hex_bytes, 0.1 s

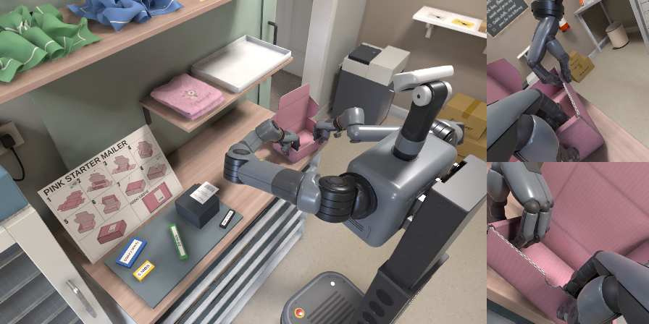R 337 1022 1160, -6 100 6, -70 -8 71, 0, tips 17 39 123, 24 52 124, 6 52 124, -13 50 121. L 205 1034 1099, 8 99 8, -77 12 -63, 14, tips 16 -33 122, 25 -63 123, 6 -63 123, -14 -63 120. Base. Camera 1933, 0 71 71, 100 0 0

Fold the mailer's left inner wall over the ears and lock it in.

800800800800800800FFF8008008008008008008008008008008008008008007F788B803800FF07FF7F17F88008008008007F0808800800800800800800
